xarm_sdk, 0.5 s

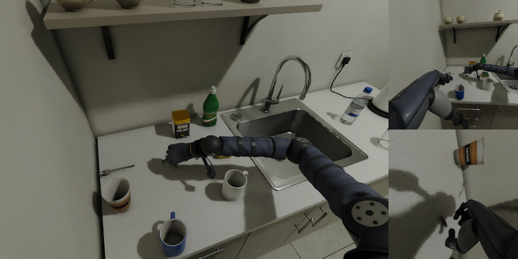R 650 -392 28, 46 -46 -76, 70 71 0, 13, tips 17 27 106, 17 66 107, 6 44 74, -10 40 66, -22 39 60. L 312 102 338, -5 -63 -77, -89 38 -25, 96, tips 15 12 123, 21 -106 124, 4 -106 125, -13 -107 122, -28 -104 102. Camera 363 110 731, 28 -68 -68, -91 -41 4
right.set_servo_cartesian([649.7, -392.1, 28.1, -179.9, 40.3, 135.3])
right.set_gripper_position(116)
right.move_thumb(17.1, 26.8, 106.2)
right.move_index(17.4, 66.2, 107.4)
right.move_middle(6.1, 43.6, 74.2)
right.move_ring(-9.7, 40.5, 66.3)
right.move_little(-21.6, 39.0, 59.9)
left.set_servo_cartesian([311.7, 101.8, 337.9, -162.0, -35.8, -124.0])
left.set_gripper_position(850)
left.move_thumb(15.0, 12.0, 123.1)
left.move_index(21.1, -105.6, 124.2)
left.move_middle(3.9, -106.2, 125.3)
left.move_ring(-12.6, -106.9, 121.5)
left.move_little(-28.2, -104.4, 102.2)

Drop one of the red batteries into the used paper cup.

right.set_servo_cartesian([649.9, -393.4, -2.9, -179.9, 40.4, 135.3])
right.set_gripper_position(118)
right.move_thumb(17.1, 26.7, 106.3)
right.move_index(17.0, 65.9, 107.8)
right.move_middle(6.1, 43.6, 74.5)
right.move_ring(-9.8, 40.8, 66.3)
right.move_little(-21.4, 39.1, 59.9)
left.set_servo_cartesian([311.8, 101.8, 337.7, -162.0, -35.8, -124.0])
